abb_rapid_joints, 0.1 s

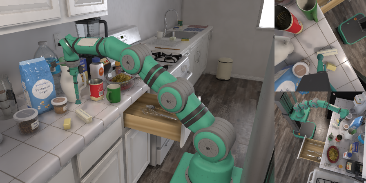R joints 9 51 -3 47 -32 102 70, 765 -111 1007, 0 0 -100, -93 36 0, 40. Torso joints 527. Camera 1 684 1553, 42 -81 -42, -89 -45 -2
MoveAbsJ [8.9,51.1,-3.3,47.3,-31.9,102.5,70.4], vmax, fine, tool0;
g_MoveTo 40.0;
Set_torso [527.4];

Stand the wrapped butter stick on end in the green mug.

MoveAbsJ [8.8,50.2,-1.3,49.8,-30.2,97.8,72.7], vmax, fine, tool0;
g_MoveTo 0.0;
